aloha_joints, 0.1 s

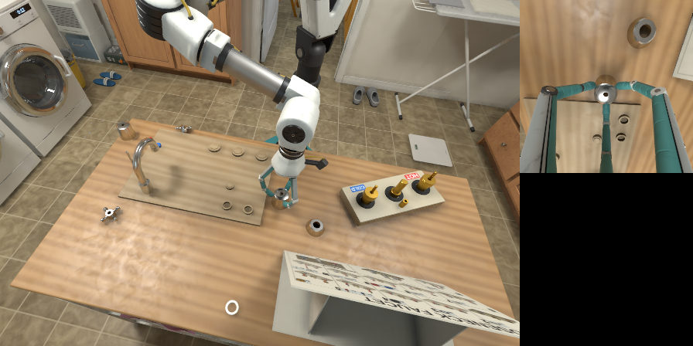R joints 87 83 -109 119 78 -71 109, 423 -458 44, 0 0 -100, 32 -95 0, 45, tips 0 -31 200, 24 14 200, -24 14 200. Torso joints 427. Base. Camera 699 -757 698, -47 36 -81, 55 83 5
[1.527, 1.448, -1.911, 2.075, 1.364, -1.237, 1.910, 0.26, 0.000, -0.031, 0.200, 0.024, 0.014, 0.200, -0.024, 0.014, 0.200, 0.427, 0.000, 0.000, 0.000]

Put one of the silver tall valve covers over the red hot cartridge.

[1.540, 1.456, -1.897, 2.085, 1.376, -1.259, 1.906, 0.15, 0.000, -0.014, 0.196, 0.005, 0.003, 0.194, -0.005, 0.003, 0.193, 0.427, 0.000, 0.000, 0.000]
